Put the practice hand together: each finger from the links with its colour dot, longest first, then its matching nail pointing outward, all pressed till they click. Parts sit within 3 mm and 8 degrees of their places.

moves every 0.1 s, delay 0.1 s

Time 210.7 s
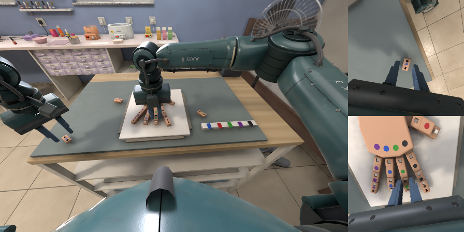C545 R484584329500600500599500515016e557522315 L410583308500600500444500417030e368534246 E496545

R500503500
hold
hold
R500509500 L499505499
R500515500499499500500 L499509499
R500518500498499500500 L499513500
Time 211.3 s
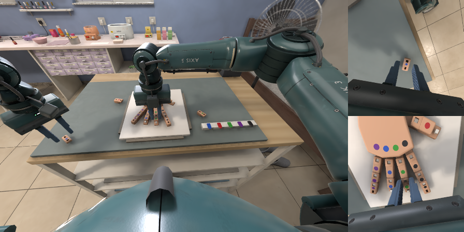C545 R483585330500600500599500515016e557523316 L410583307500600500444500417030e368534246 E496545

R500520500 L499515501
R500520500498500499500 L500511501500500499500
hold
hold
R500518500 L499500502
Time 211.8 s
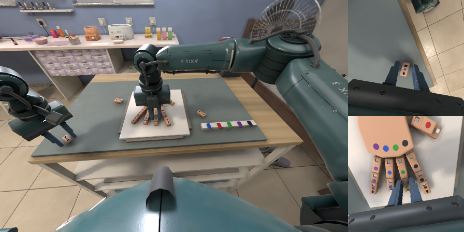C545 R483585330500600500599500515016e557523316 L409588307500600500444500417030e367535246 E496545

R500513500499500500500
R500507500500500500500 L499500502500500500500
R500506500
L500500501
hold
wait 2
